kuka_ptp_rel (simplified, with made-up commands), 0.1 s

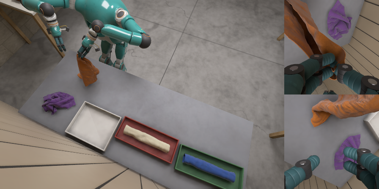R joints 131 51 -69 96 99 -90 29, 510 -8 315, 31 16 -94, 62 72 33, 35, tips 0 -26 145, 12 25 147, -12 26 147. L joints 100 82 -41 123 -90 72 67, 514 143 318, 57 -42 -71, 80 8 59, 0, tips 0 6 146, 12 -3 147, -12 -4 148. Torso joints 409. Base. Camera 940 769 1116, -39 -15 -91, -42 91 2

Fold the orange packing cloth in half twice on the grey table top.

; hold
